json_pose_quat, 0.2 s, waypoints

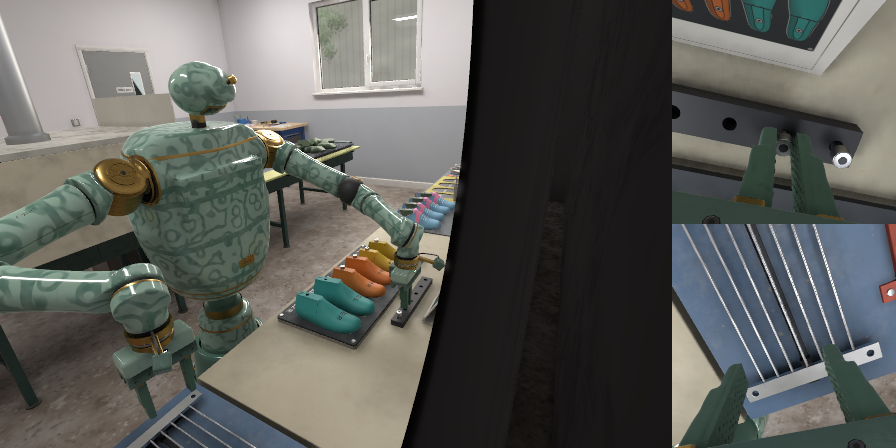R 365 -400 141, 1 0 -100, -16 -99 0, 60. L 569 181 42, 0 0 -100, 0 -100 0, 13. Base. Camera 873 -620 625, -51 78 -37, 85 53 -6
{"right": {"position": [0.365, -0.400, 0.141], "rotation": [0.001, 0.997, -0.079, 0.003], "gripper": 0.060}, "left": {"position": [0.569, 0.181, 0.042], "rotation": [0.002, -1.000, -0.002, 0.001], "gripper": 0.013}, "base": [0.000, 0.000, 0.000]}

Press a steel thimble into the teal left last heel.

{"right": {"rotation": [0.003, 0.997, -0.079, 0.007]}, "left": {"position": [0.567, 0.181, 0.098], "rotation": [0.001, -1.000, -0.005, -0.001], "gripper": 0.000}}
